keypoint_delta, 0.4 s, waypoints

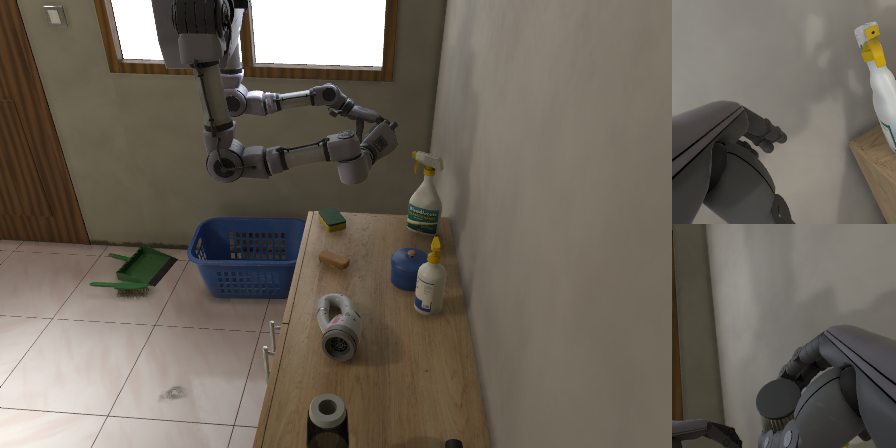R 126 621 1429, 6 36 93, 75 -63 20, 39, tips 15 19 124, 23 71 125, 5 75 125, -12 43 56, -28 40 51. L 139 753 1660, 32 93 -19, -93 34 11, 96, tips 15 12 123, 26 -105 124, 5 -106 125, -16 -106 122, -40 -102 103. Base. Camera 956, 0 55 84, 100 -1 0

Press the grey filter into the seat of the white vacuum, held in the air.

R500500500511491503489509497t503533489i499483495m500482494r500500500l500500500 B497482498
